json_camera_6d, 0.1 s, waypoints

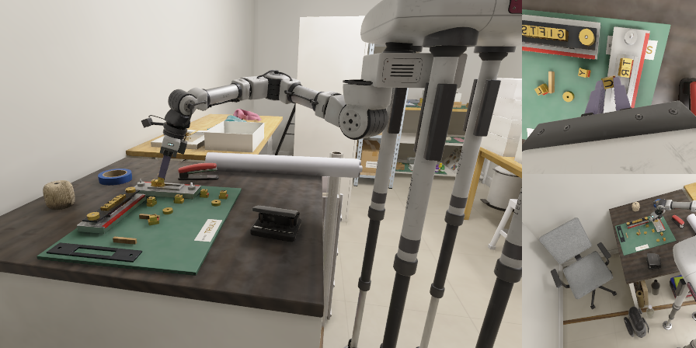R -303 -5 956, -34 91 25, -20 -32 92, 17. Base. Camera 404, 1 -94 -33
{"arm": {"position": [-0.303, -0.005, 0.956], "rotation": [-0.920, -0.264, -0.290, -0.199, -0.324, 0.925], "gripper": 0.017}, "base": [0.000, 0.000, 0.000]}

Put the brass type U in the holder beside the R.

{"arm": {"position": [-0.298, -0.012, 0.980], "rotation": [-0.930, -0.368, -0.002, 0.126, -0.323, 0.938], "gripper": 0.000}, "base": [-0.001, 0.000, 0.000]}
